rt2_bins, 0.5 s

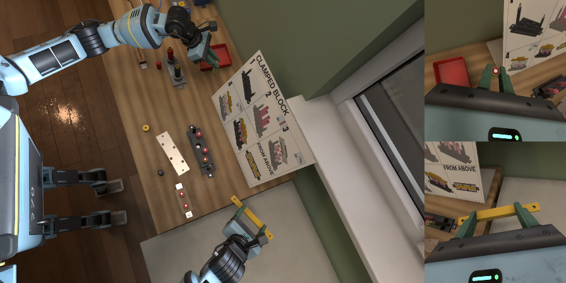R 722 -226 142, 63 41 -66, 54 -84 0, 79. L 720 345 174, 63 -27 -73, -40 -92 0, 17. Base. Camera 517 -154 919, 16 26 -95, 97 -21 11

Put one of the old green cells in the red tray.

0 128 128 128 128 128 128 96 156 199 114 129 129 194 255 128 128 128
